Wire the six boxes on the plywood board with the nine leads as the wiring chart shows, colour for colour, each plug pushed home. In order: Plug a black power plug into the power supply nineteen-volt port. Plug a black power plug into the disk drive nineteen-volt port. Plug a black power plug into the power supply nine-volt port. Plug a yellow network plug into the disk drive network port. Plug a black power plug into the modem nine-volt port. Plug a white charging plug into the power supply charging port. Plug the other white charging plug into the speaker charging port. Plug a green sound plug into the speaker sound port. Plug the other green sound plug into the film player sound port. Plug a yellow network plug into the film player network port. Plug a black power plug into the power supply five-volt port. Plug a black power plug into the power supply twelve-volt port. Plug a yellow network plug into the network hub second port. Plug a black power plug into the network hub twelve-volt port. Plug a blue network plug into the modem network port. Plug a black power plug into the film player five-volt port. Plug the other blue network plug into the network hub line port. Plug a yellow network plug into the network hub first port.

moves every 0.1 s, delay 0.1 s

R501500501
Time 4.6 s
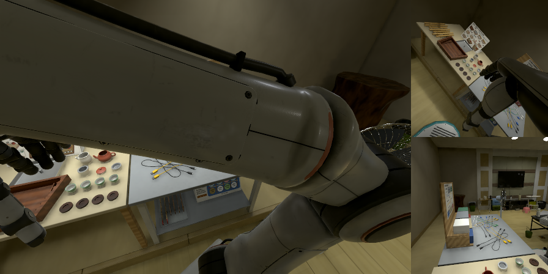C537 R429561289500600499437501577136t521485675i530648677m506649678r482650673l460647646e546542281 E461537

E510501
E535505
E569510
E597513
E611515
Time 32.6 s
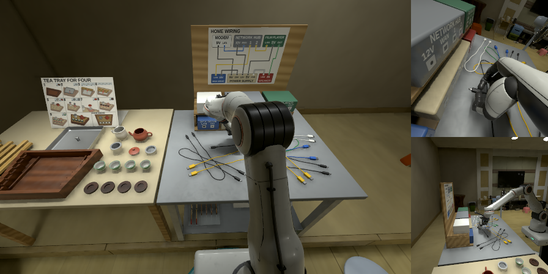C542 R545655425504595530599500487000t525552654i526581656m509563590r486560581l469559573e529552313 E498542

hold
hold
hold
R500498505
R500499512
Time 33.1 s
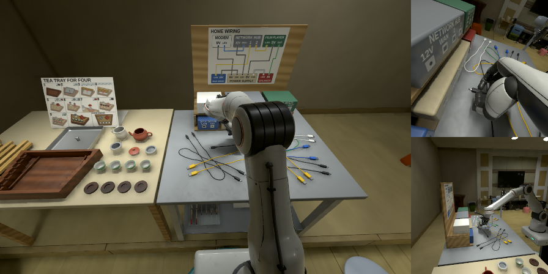C542 R546655425504595530599500487000t525552654i526581657m509563591r486560582l469558574e529552313 E498542

R500500515
R500499516i501495498m500500501
R500499514t500504498i501495497m500501500
R500499510t500503499m500501499r499500499l501500499
R501499507t500504498
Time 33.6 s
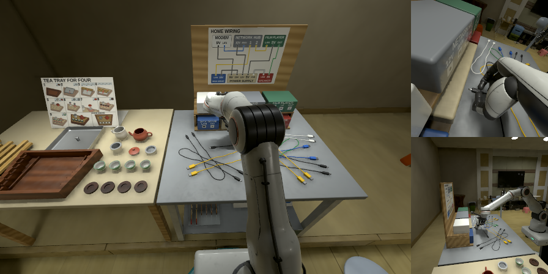C542 R545655433504595530599500487000t524552654i526580657m509564592r486560582l469558574e528557319 E498542

R501498505t500503499i501496498
R500499504m500499501l500500501
R500499503r500500501
R500499502l501500501
hold
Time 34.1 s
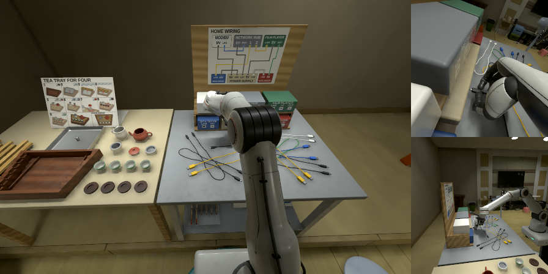C542 R545655436504595530599500487000t524551654i526580657m509563592r485560582l469558574e528559321 E498542

hold
Rt501504499m500500501
Rt501506498i501494497m500501500r500500499
Rm500501498r500501498l500501499
R500499501t501507497i501493496
R500499502t501506498i501494497m500500498r500501498l500501498
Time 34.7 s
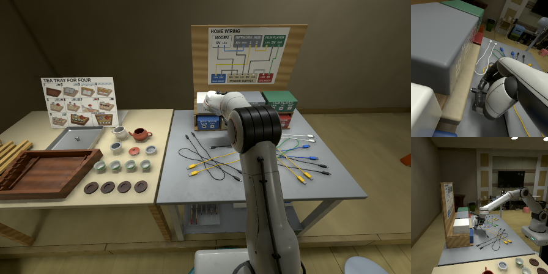C542 R545655437504595530599500487000t524552654i526580657m509564591r486561581l469559574e528559321 E498542

R500499503t501508497i501492496
R500500504t502509497i502491496
R500500504t502510496i502489495
R500499505t502511495i502488494
R500498506t503512494i503487493
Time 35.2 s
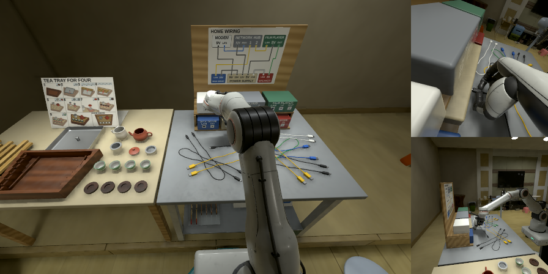C542 R545655438504595530599500487000t523553654i526580657m509564589r486561580l469560572e528560323 E498542

R501499506t504513494i503486492
R501500505
R500499504
R500499503
hold
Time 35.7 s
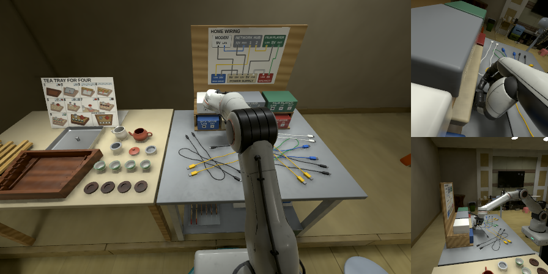C542 R545655440504595530599500487000t522553653i526580657m509564589r486561580l469560572e528562324 E498542

hold
R501500501t504509496i502489494
R501500499t501503499i500496498
Rt500499500i500501500
R501500499t500499500
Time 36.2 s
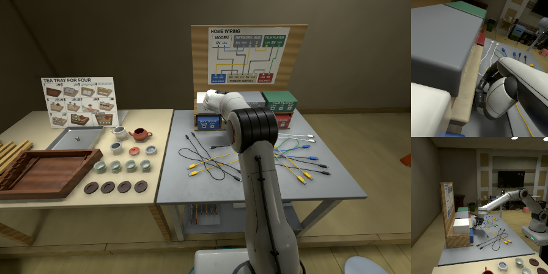C542 R545655440504595531599500488000t522552654i526581657m509564589r486561580l469560572e528561324 E498542

R501501497499498500500t500498500i500502500
R502501494500495500500t500498500i500502500
R502501493500494500500t500496500i500504500
R501500493500494500500t500496500
hold
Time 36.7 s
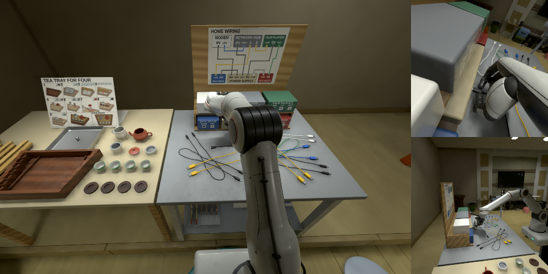C542 R545656438502595530600500495004t522549654i526585657m509564589r486561580l469560572e528559321 E498542

R501499498t501500501i499501500m500498507r500497504l501498505
Rt502500501m500497510r500496506l500498504
Rt502506501i500495500m500499515r500497513l501497512
Rl501498509
Ri501494500r500500507
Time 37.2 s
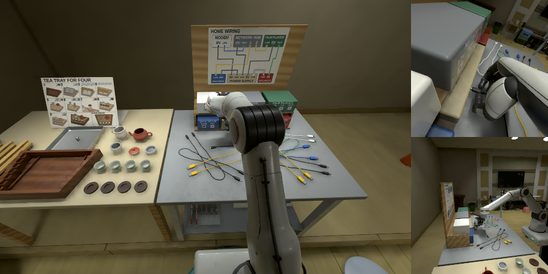C542 R545656437501595530600500497000t524551655i526583657m509561604r486557592l469556583e529558320 E498542

Rt500498500i500494500
Rt501500499i500498499
Rt501504497i501496497m500500497r500501497l501500497
Rt501508496i501495496m500499495r500500496
Rr500500496l501501496
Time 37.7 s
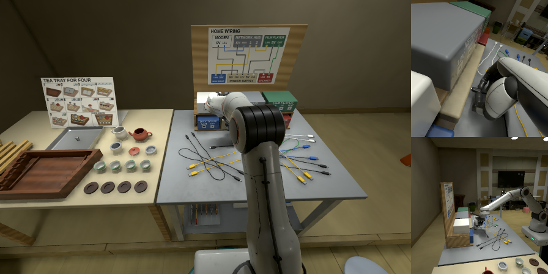C542 R545656437501595530600500496000t524551654i526580657m509562604r486557592l470556583e529558320 E498542

Rt501508497i501494497m500500495r500500496l501501496
Rm500500495r500500496
Rt501507498r500501496l500501497
Rm500500496r500501496l500501497
Rm500500496r500501496l500501497
